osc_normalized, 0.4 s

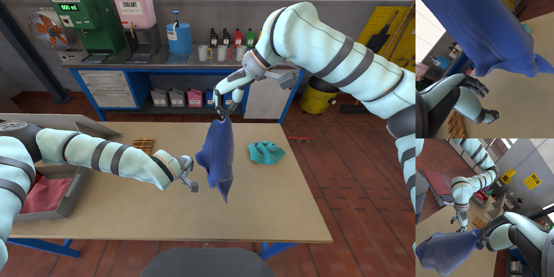R 414 -46 1254, 0 -1 -100, 8 100 -1, 0, tips 12 39 103, 18 45 104, 3 43 104. L 375 73 1018, 0 0 -100, -97 23 0, 39, tips 12 -13 105, 18 -65 105, 3 -65 105. Base. Head 0 45. Camera 86 1 1505, 69 0 -72, 0 -100 0

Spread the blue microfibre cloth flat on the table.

[-0.002, -0.172, -0.274, 0.000, 0.000, 0.000, 1.00, 0.000, 0.000, 0.000, 0.000, 0.000, 0.000, 0.000, 0.000, 0.000, 0.006, 0.073, -0.004, -0.003, 0.002, 0.014, 0.06, -0.001, -0.008, 0.000, 0.000, 0.000, 0.000, 0.000, 0.000, 0.000, 0.000, 0.000, 0.000, 0.000, 0.000]
